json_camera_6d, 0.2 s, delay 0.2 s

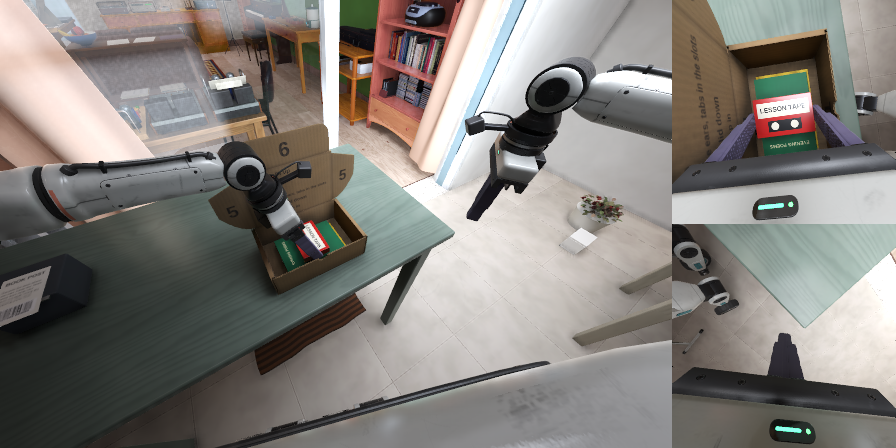R 314 -23 509, 0 66 75, 39 -69 61, 0. L -74 37 566, 30 50 81, 49 66 -58, 103. Base. Head -12 49. Camera 1298, 0 -66 -75
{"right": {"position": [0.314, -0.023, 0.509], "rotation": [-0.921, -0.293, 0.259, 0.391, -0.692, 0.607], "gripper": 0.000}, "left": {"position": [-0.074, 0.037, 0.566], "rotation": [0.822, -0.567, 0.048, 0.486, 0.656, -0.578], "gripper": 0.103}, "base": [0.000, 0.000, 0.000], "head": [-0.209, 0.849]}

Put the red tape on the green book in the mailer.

{"right": {"position": [0.314, -0.023, 0.509], "rotation": [-0.921, -0.293, 0.259, 0.391, -0.692, 0.607], "gripper": 0.000}, "left": {"position": [-0.073, 0.038, 0.567], "rotation": [0.821, -0.569, 0.049, 0.488, 0.655, -0.577], "gripper": 0.118}, "base": [0.000, 0.000, 0.000], "head": [-0.211, 0.849]}
